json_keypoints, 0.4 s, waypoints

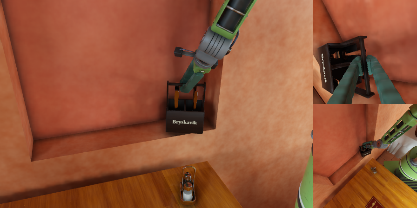R 290 620 203, 54 47 -70, 66 28 70, 7. Camera -680 247 644, 79 41 -45, 46 -89 0
{"arm": {"points": [225.5, 563.9, 286.7, 281.4, 616.0, 193.2, 299.4, 623.5, 212.1]}}

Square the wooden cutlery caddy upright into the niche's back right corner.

{"arm": {"points": [250.0, 553.2, 288.0, 299.3, 615.1, 197.2, 311.5, 622.6, 211.1]}}
